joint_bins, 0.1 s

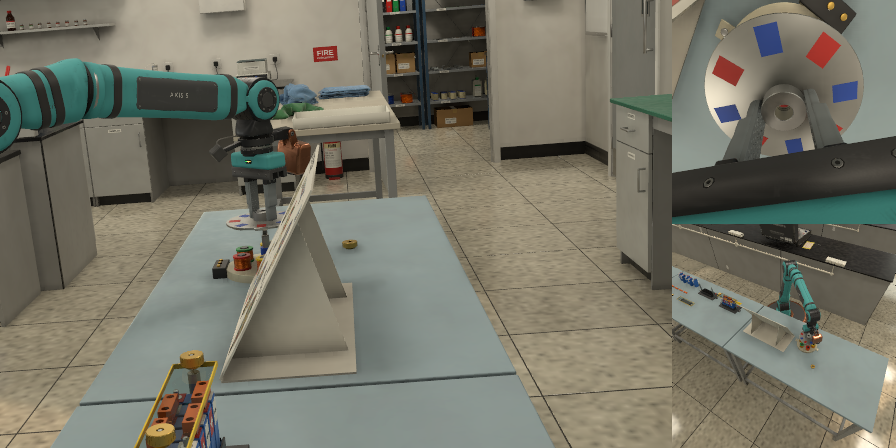R joints -39 13 86 0 81 0, 627 464 119, 0 0 -100, -64 77 0, 39. Base. Camera 592 -1239 488, 10 97 -23, 99 -12 -8

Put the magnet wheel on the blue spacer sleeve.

128 128 129 128 127 128 1 128 128 128
